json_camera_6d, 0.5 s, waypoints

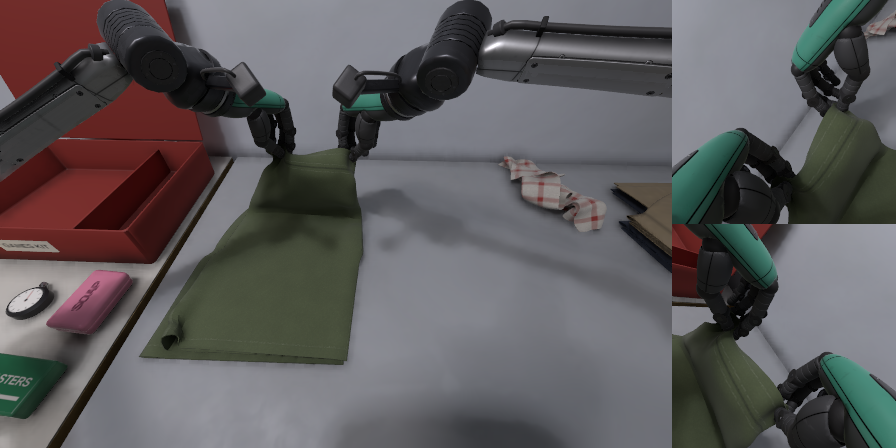R 31 -118 439, -9 59 80, -47 -73 49, 0, tips 15 48 120, 24 59 126, 5 59 126, -13 51 122, -28 53 109. L -97 -121 435, 9 58 81, -50 73 -47, 0, tips 15 -50 119, 23 -59 126, 4 -58 126, -13 -51 122, -27 -52 110. Base. Head 0 27. Camera 382, 0 -71 -71
{"right": {"position": [0.031, -0.118, 0.439], "rotation": [-0.876, 0.335, -0.345, -0.473, -0.734, 0.488], "gripper": 0.000, "thumb": [0.015, 0.048, 0.120], "index": [0.024, 0.059, 0.126], "middle": [0.005, 0.059, 0.126], "ring": [-0.013, 0.051, 0.122], "little": [-0.028, 0.053, 0.109]}, "left": {"position": [-0.097, -0.121, 0.435], "rotation": [0.862, 0.364, -0.354, -0.500, 0.727, -0.470], "gripper": 0.000, "thumb": [0.015, -0.050, 0.119], "index": [0.023, -0.059, 0.126], "middle": [0.004, -0.058, 0.126], "ring": [-0.013, -0.051, 0.122], "little": [-0.027, -0.052, 0.110]}, "base": [0.000, 0.000, 0.000], "head": [-0.001, 0.472]}

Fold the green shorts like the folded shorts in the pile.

{"right": {"position": [0.031, -0.118, 0.439], "rotation": [-0.876, 0.335, -0.346, -0.473, -0.733, 0.489], "gripper": 0.000, "thumb": [0.021, 0.077, 0.101], "index": [0.019, 0.034, 0.114], "middle": [0.005, 0.043, 0.119], "ring": [-0.013, 0.051, 0.122], "little": [-0.028, 0.053, 0.109]}, "left": {"position": [-0.097, -0.121, 0.436], "rotation": [0.861, 0.363, -0.355, -0.501, 0.726, -0.471], "gripper": 0.000, "thumb": [0.021, -0.077, 0.102], "index": [0.019, -0.033, 0.114], "middle": [0.005, -0.044, 0.119], "ring": [-0.013, -0.051, 0.121], "little": [-0.027, -0.052, 0.110]}, "base": [-0.037, 0.000, 0.000], "head": [-0.002, 0.472]}
